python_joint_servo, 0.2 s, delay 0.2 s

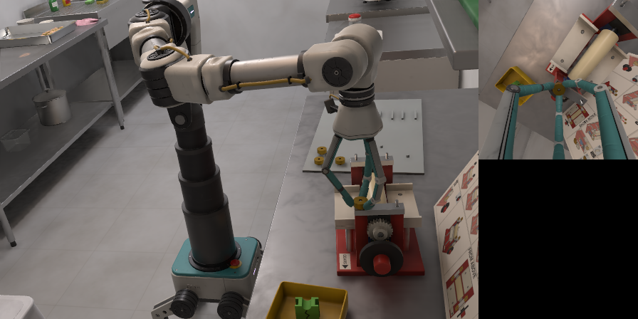R joints 91 68 -80 55 -96 98 157, 555 -604 171, 0 0 -100, 99 16 0, 21, tips 0 -15 198, 17 7 199, -14 10 199. Torso joints 389. Base. Camera 590 -1459 727, -26 85 -46, 97 22 -13
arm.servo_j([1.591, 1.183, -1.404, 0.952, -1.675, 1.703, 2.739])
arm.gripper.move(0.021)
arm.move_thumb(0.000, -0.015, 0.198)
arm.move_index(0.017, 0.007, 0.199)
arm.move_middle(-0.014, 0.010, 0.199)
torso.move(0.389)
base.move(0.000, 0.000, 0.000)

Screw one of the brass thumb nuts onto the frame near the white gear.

arm.servo_j([1.601, 1.180, -1.402, 0.947, -1.679, 1.716, 2.726])
arm.gripper.move(0.022)
arm.move_thumb(0.000, -0.017, 0.199)
arm.move_index(0.018, 0.007, 0.199)
arm.move_middle(-0.014, 0.011, 0.199)
